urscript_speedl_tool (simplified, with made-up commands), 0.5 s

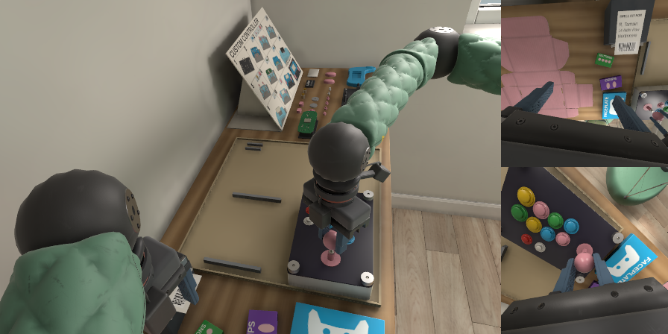R 93 532 395, 0 100 0, 57 0 -82, 33. L -158 404 177, 0 100 0, 53 0 85, 110. Base. Camera 1447, -7 65 76, 99 11 0

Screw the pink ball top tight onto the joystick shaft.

right: speedl(in_tool([-0.002, 0.000, 0.002, 0.00, 0.00, -0.02]), a=5)
right: rq_move(200)
left: speedl(in_tool([0.000, 0.000, 0.000, 0.00, 0.00, 0.00]), a=5)
left: rq_move(0)
set_base([0.000, 0.000, 0.000])
